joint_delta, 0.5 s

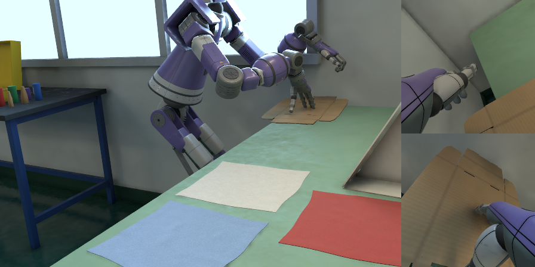R joints 68 36 -52 107 61 -79 -18, 449 -75 817, -6 -19 -98, 30 93 -20, 96, tips 15 -6 124, 25 134 107, 1 149 107, -16 130 111. L joints 61 12 -19 112 11 -105 23, 551 126 934, 0 -1 -100, -100 1 0, 0, tips 65 -96 80, 23 -80 105, 5 -84 111, -14 -79 106. Torso joints 410. Base. Camera 754 -1841 1228, -37 89 -27, 93 37 -8

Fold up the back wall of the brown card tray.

R505495493491496484507500t500500500i500503497m512503497r502502498 L491506492396535628498500i500499501m500500501r500500500 B500500500
